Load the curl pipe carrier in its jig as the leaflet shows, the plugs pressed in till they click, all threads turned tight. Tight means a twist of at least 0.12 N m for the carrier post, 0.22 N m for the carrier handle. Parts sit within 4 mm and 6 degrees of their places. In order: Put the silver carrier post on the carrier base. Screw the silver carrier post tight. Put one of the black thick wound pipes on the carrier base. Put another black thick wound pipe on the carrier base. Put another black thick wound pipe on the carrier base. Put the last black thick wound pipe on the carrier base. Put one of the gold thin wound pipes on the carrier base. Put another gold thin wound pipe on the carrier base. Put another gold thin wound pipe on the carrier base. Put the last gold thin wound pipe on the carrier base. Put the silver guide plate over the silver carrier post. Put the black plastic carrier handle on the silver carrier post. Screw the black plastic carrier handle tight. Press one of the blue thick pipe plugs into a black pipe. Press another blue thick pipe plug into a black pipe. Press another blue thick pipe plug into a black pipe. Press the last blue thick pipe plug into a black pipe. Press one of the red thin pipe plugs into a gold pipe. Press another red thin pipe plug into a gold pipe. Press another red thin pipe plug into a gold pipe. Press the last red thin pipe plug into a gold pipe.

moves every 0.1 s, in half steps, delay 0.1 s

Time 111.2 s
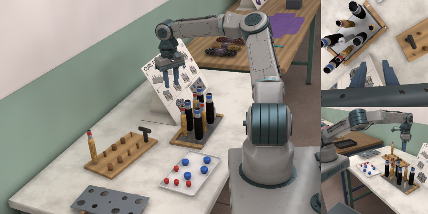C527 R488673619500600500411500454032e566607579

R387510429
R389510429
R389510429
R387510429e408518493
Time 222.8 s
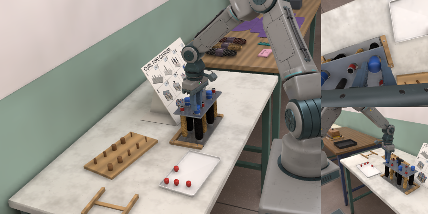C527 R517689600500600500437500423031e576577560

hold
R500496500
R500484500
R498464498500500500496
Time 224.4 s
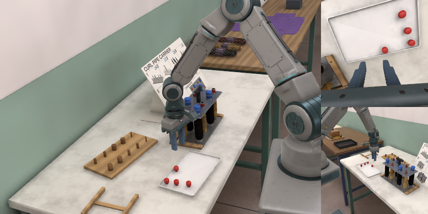C527 R495707558500600500437500423034e553579552

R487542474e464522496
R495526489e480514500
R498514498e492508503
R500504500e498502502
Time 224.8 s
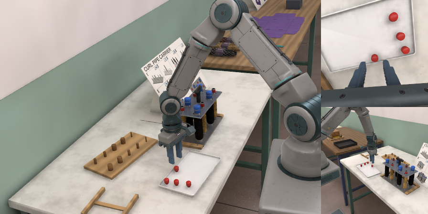C527 R493715553500600500437500423034e544584551

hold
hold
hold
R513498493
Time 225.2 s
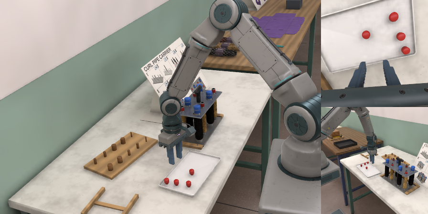C527 R493715553500600500437500423034e544584551

R528496485
R545496477
R556500472
R545502479
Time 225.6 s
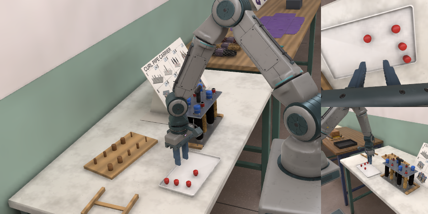C527 R500715549500600500437500423034e546581549

R528504487
R513504493
hold
hold
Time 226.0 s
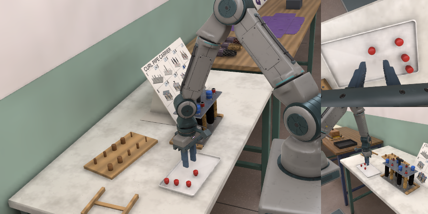C527 R506715547500600500437500423034e547578546

hold
R515504494
R526512487
R523530489
R513544493
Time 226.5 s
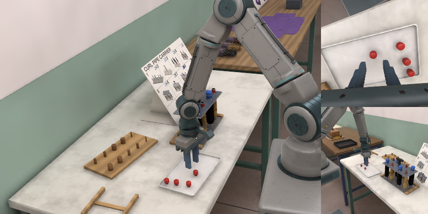C527 R508716545500600500437500423034e546578545

R504540496
R502526500
R502512500502500500500
R500506500
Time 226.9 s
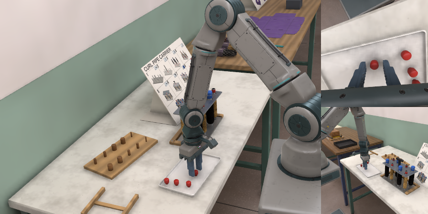C527 R510724545500600500437500423034e540582545

hold
R500500500
R500498500500500500466
hold
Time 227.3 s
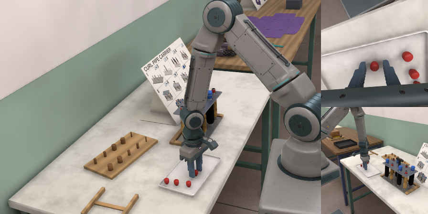C527 R510725545500600500437500423032e538582544

R500500500
hold
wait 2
R500484500e521490510
R500462502e541476511
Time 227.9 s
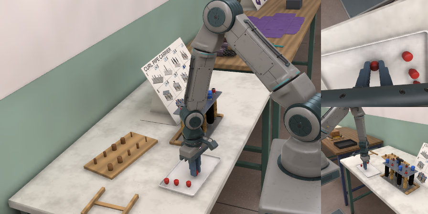C527 R510725544500600500437500423016e540582545

R503428508
R506400517
R514386538
R519388561498502500500
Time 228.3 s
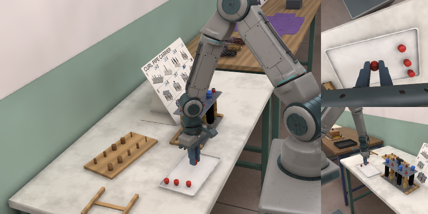C527 R510711546500600501437500423016e552574544

R525402583498506500500
R529418600498510500500
R531434612500512500500e561494513
R534448621500512500500
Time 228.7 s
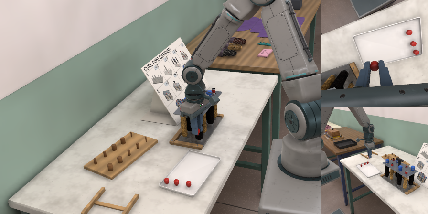C527 R516687566499600500433500426016e575565544

R538464625500510500500
R538472627500510500500
R535478629500510498500
R537484629502508498500e522536555
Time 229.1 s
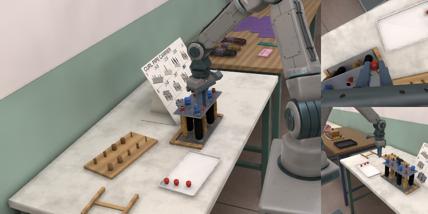C527 R524680593499600500427499432016e581569552

R537488629502506500500
R537490629500508500500
R536494627500510500500
R534502621502510500500
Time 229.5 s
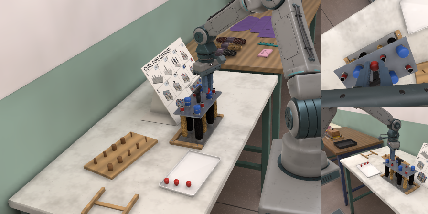C527 R531677617500600499424500435016e584577561

R531508600502510500500
R523514577502510500500
R513520548
R505520525502504500500
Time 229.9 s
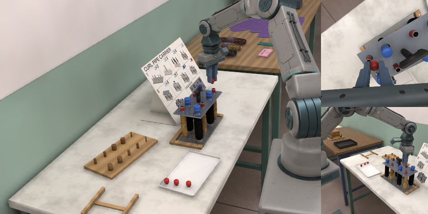C527 R537679641500600500419500441016e584590573

R501512508
hold
hold
hold
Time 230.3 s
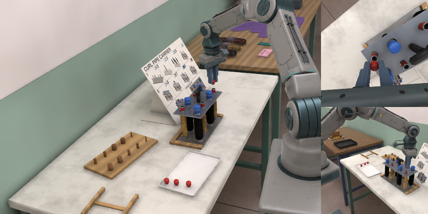C527 R538682643500600501418500442016e584591574

R500512498e507508507
R500524498
R502528500
R502526500
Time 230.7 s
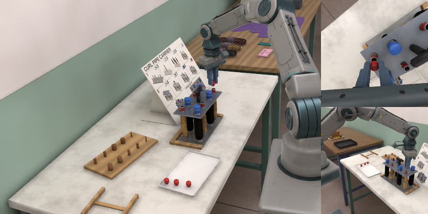C527 R538684643500600501418500442016e585592575

R500524498
R500522498
R500528498
R500532500
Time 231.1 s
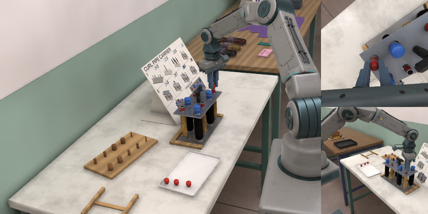C527 R538687643499600501418500442016e584593576

R500532500
hold
hold
R500536498
R500540498
